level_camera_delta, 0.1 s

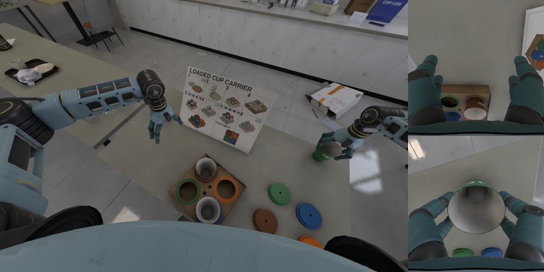R 560 555 296, 0 100 0, 72 0 -69, 62, tips 19 -38 131, 19 40 131, -19 39 131, -19 -38 131. L -160 482 357, 0 100 0, 66 0 75, 112, tips 18 66 131, 19 -66 131, -19 -66 131, -19 66 131. Base. Head 6 56. Camera 632, 0 83 55, 100 0 0

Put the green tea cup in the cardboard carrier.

R500491500500500500485t500507499i500491499m500490499r500509499 L500500500t500500500i500500501m500500500r500500500 B500500500
